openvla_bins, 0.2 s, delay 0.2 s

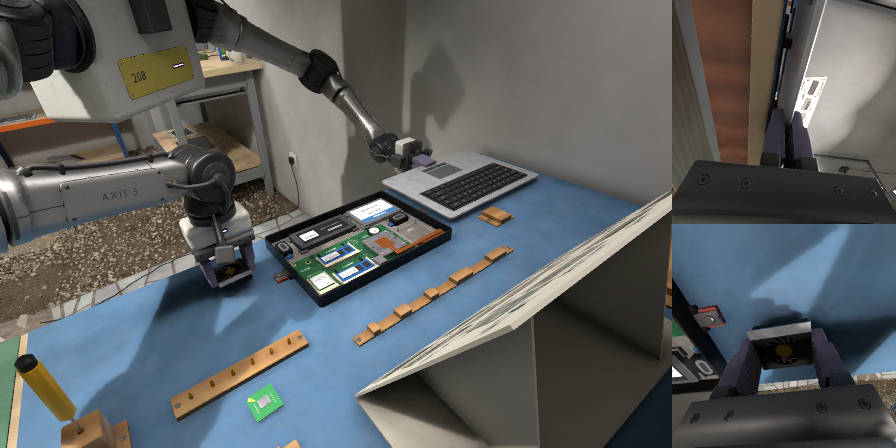R -179 73 597, 7 84 54, -82 36 -44, 55. L 243 -154 942, 55 42 -72, -6 -84 -54, 5. Base. Camera 406, -7 -84 -54

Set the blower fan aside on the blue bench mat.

128 129 129 128 128 128 176 128 128 128 128 128 128 0 128 128 128
